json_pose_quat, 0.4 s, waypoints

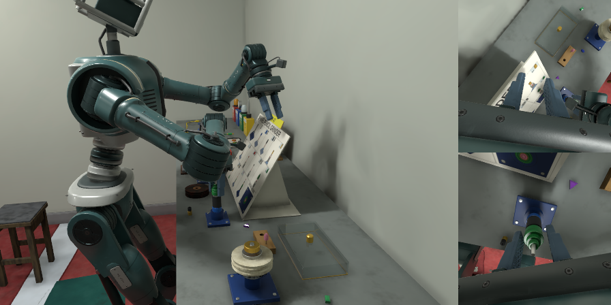R 315 -92 905, -1 0 -100, 53 -85 0, 36. L 503 -39 1122, 23 -42 -88, -87 -49 0, 30. Base. Camera 294 -1113 1320, 6 96 -28, 100 -7 -3
{"right": {"position": [0.315, -0.092, 0.905], "rotation": [0.000, 0.962, 0.274, -0.006], "gripper": 0.036}, "left": {"position": [0.503, -0.039, 1.122], "rotation": [0.125, 0.837, -0.489, 0.212], "gripper": 0.030}, "base": [0.000, 0.000, 0.000]}

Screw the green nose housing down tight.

{"right": {"rotation": [-0.001, 0.755, 0.656, -0.004]}}
